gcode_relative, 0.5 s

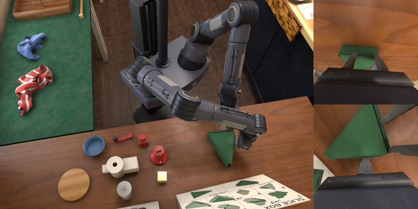R 567 -6 47, -6 -5 -100, -64 77 0, 0. L 474 1 58, 37 -23 -90, 52 85 0, 56. Base. Camera 669 -533 1116, -42 28 -86, 60 80 -3

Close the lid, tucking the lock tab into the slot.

T1 G91 G1 X-8.2 Y-6.4 Z-6.9 A0.0 B0.0 C0.0 S0.1
T2 G91 G1 X0.1 Y0.7 Z-0.1 A0.0 B0.0 C0.0 S56.3
